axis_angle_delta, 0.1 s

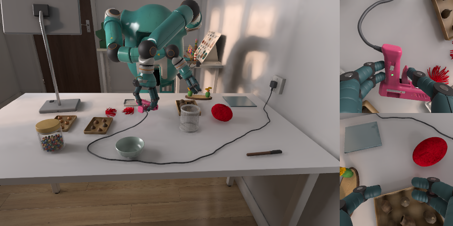R 404 286 101, 5 62 -78, 100 -6 1, 48, tips 0 -33 129, 12 32 131, -12 32 130. L 600 43 88, 2 -5 -100, -46 -89 4, 36, tips 0 27 146, 12 -27 147, -12 -27 147. Base. Camera 1417 193 452, -90 -5 -43, -7 100 3

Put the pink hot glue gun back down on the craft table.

right position: 0.0 1.2 0.3; rotation: 0.88 -0.07 -0.48 8.4; gripper: 4.8; thumb: 0.0 0.0 0.0; index: 0.0 -0.1 0.0; middle: 0.0 0.1 0.1
left position: 0.0 1.0 -2.1; rotation: 0.87 0.38 0.32 1.6; gripper: 2.1; thumb: 0.0 -1.0 -0.3; index: 0.0 0.6 -0.1; middle: 0.0 0.7 -0.2
base: 0.0 0.0 0.0
